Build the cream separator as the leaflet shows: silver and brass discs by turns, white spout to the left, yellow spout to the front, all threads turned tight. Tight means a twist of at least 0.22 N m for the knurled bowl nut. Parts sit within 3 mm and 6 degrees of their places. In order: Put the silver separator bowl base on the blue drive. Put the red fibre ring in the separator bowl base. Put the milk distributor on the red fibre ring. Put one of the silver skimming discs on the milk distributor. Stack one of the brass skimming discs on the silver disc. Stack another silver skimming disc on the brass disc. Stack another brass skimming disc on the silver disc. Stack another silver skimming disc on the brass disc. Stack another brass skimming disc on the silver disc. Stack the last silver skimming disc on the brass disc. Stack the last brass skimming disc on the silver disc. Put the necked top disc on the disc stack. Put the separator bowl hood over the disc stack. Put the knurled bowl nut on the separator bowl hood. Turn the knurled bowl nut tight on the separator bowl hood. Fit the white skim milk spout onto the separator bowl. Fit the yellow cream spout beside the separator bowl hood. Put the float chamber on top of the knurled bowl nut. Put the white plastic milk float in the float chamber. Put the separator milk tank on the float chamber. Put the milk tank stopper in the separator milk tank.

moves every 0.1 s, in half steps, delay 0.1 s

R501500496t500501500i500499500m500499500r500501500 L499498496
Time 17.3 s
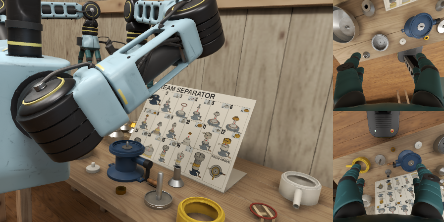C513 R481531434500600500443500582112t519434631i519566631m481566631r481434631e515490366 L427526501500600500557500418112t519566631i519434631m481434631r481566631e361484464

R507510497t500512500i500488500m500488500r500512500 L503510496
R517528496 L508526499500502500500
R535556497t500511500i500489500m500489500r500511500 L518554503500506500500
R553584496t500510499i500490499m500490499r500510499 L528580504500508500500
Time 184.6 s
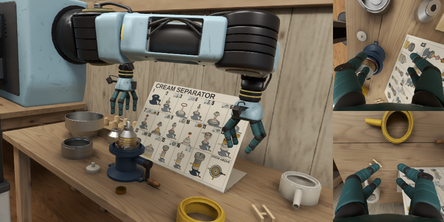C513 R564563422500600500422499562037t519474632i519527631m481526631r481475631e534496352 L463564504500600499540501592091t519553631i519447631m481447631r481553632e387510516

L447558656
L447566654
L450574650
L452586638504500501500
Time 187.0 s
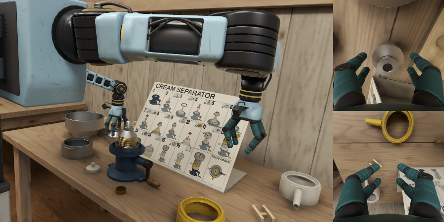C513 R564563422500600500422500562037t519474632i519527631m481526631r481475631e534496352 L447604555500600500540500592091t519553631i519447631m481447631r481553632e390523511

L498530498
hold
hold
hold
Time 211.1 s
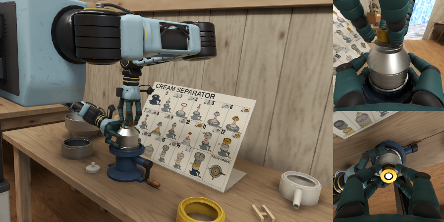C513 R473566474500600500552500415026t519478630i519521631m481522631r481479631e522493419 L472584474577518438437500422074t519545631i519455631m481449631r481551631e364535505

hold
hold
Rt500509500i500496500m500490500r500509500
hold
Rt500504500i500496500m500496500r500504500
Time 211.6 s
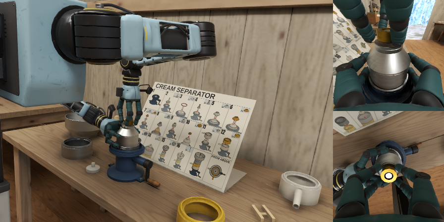C513 R473566474500600500555500416024t519480630i519520631m481520631r481480631e522493419 L472584474577518438437500422074t519545631i519455631m481449631r481551631e364535505

Rt500503500i500496500m500501500r500499500
Rt500498500i500496500
Rt500499500i500501500m500499500r500501500
Rt500503499i500495498m500492498r500507498
Rt500506499i500492497m500489497r500510497
R500500498502524500500t500507498i500490496m500488496r500511496
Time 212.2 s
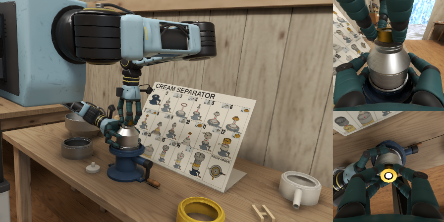C513 R473566474500600500555500416015t519485630i519516631m481516631r481485631e522493419 L472584474577518438437500422074t519545631i519455631m481449631r481551631e364535505

R500500498500568500500i500490497r500511496
R500500498500608500500m500489496 Lm500519500r500482500
R500498498500634498500t499506498i500490497m500488495r500511496
R500498498500642498500t499507497i500489496m500486494r500513495e500496500
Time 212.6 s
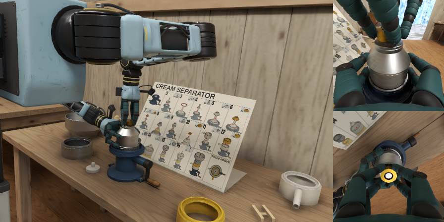C513 R473566474500600500520500402011t519487630i519515630m481515631r481486631e523494418 L472584474577518438437500422074t519545631i519455631m481449631r481551631e364535505

R498500498500646500500i500487494m500485493r500514494
R498500498500648500500t500508496m500484493
R498498498500648500500r500515494e500496500
R500498498500648500500m500485494
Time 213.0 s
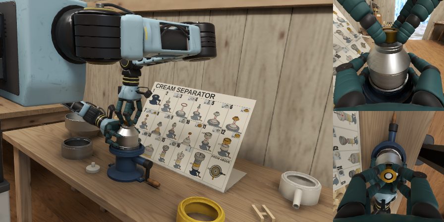C513 R473567474500600500442500419011t519487630i519514630m481514631r481486630e523494419 L472584474577518438437500422074t519545631i519455631m481449631r481551631e364535505

R500498498500646500500
R500498498500646500500e500496500
R500498498500648500500
R498498498500648500500
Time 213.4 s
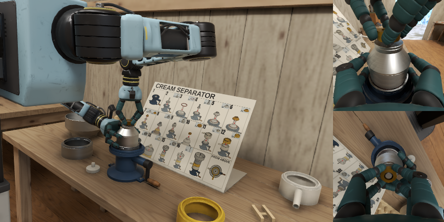C513 R473567474500600500403500477010t519487630i519514630m481514631r481486630e523494419 L472584474577518438437500422074t519545631i519455631m481449631r481551631e364535505

R498498498500648500500e498496502
R498498498500646500500
R500498498500648500500
R500498498500648500500e500498500
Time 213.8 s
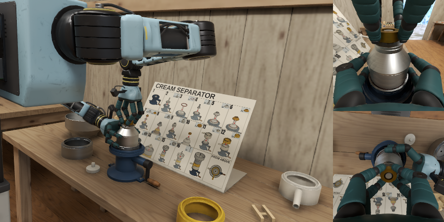C513 R473567474500600500424500565010t519487630i519514630m481514631r481486630e522493419 L472584474577518438437500422074t519545631i519455631m481449631r481551631e364535505

R500498498500648500500
R498498498500646500500
R498498498500646500500e500498500
R498498498502648500500
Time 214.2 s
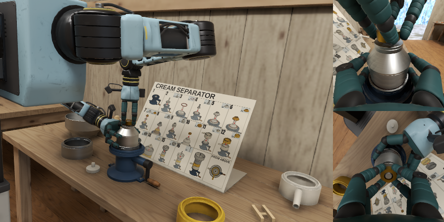C513 R473567474500600499496501600010t519487630i519514630m481514631r481486630e522493419 L472584474577518438437500422074t519545631i519455631m481449631r481551631e364535505

R500498498502648500500e498492502
R500498498502648500500
R500498498500646500500
R498498498500646500500e500498500
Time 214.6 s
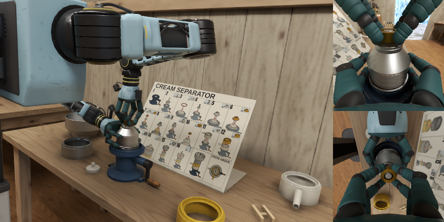C513 R473567474500600500571500571011t519487630i519514630m481514631r481486630e522492419 L472584474577518438437500422074t519545631i519455631m481449631r481551631e364535505

R498498498500648500500
R498498498502648500500e498494502
R500498498502648500500
R500498498502622500500
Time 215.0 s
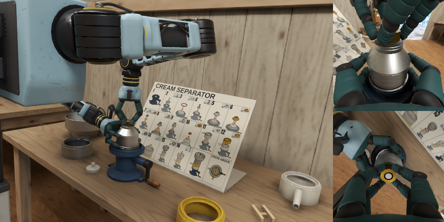C513 R473567474500600500600500506010t519487630i519514630m481514631r481486630e522492419 L472584474577518438437500422074t519545631i519455631m481449631r481551631e364535505

R500498498500578500500
R500498498500538500500
hold
hold
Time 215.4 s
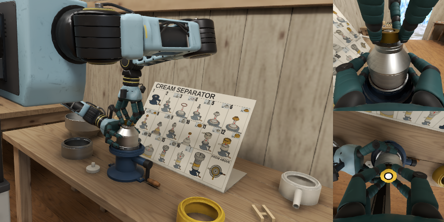C513 R473567474499600500588500453010t519487630i519514630m481514631r481486630e522492419 L472584474577518438437500422074t519545631i519455631m481449631r481551631e364535505

hold
Rt499506498i500491496m500488495r500511495
Rt500502500i500497499m500496499r500504499
Rt500499500i500501500m500501500r500499500
Rt500497500i500503500m500503500r500497500
Rt500496500i500504500m500504500r500496500
hold
Rt500498500
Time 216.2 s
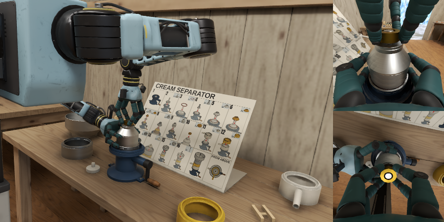C513 R473567474499600500588500453017t519484630i519517630m481517631r481483631e522492419 L472584474577518438437500422074t519545631i519455631m481449631r481551631e364535505

hold
R498500498500492500500m500501500r500499500
R498500498500454500500t500498500i500501500m500502500r500498500
R498498498500410500500i500502501e500498500
